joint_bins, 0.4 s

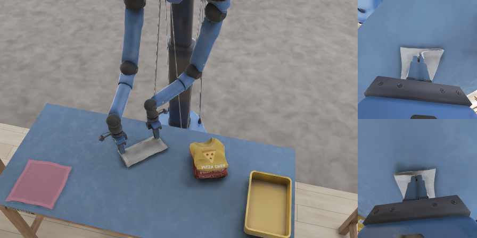R joints 1 26 50 10 -67 -136, 614 -184 47, 18 16 -97, -72 -65 -24, 4. L joints -39 15 68 -14 -80 -8, 461 -21 45, 18 16 -97, 72 65 24, 3. Torso joints 799. Base. Camera 1656 352 1691, -63 -13 -77, -21 98 1

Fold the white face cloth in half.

131 123 127 127 134 124 8 125 130 117 127 136 133 2 128 128 128 128
